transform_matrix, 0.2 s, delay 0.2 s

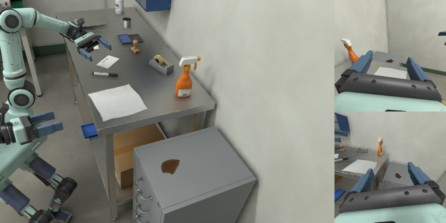R 286 -34 1063, 58 81 -7, 78 -53 32, 94. L 197 396 1082, 91 -41 -7, -42 -88 -22, 94. Camera 818 -549 1714, -21 73 -65, 93 35 9
right matrix: -0.221 0.782 0.582 0.286 0.241 -0.534 0.810 -0.034 0.945 0.320 -0.070 1.063; gripper: 0.094
left matrix: -0.027 -0.415 0.909 0.197 -0.225 -0.884 -0.410 0.396 0.974 -0.216 -0.070 1.082; gripper: 0.094

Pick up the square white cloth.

left matrix: 0.031 -0.377 0.926 0.203 -0.212 -0.908 -0.362 0.395 0.977 -0.185 -0.108 1.072
